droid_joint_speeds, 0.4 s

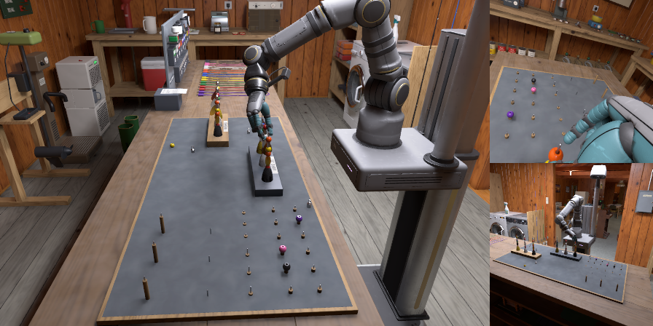R joints -34 21 -38 107 62 71 -79, 430 148 173, -36 25 -90, 57 82 0, 13, tips 13 21 105, 13 58 106, 5 36 62. Torso joints 582. Base. Camera 535 999 535, -5 -88 -46, -100 5 0

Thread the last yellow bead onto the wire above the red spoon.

[0.27, 0.22, -0.04, -0.34, 0.07, 0.18, 0.09, 0.84, 0.000, 0.000, 0.000, 0.000, 0.000, 0.000, 0.000, 0.000, 0.000, 0.000, 0.000, 0.000, 0.000]
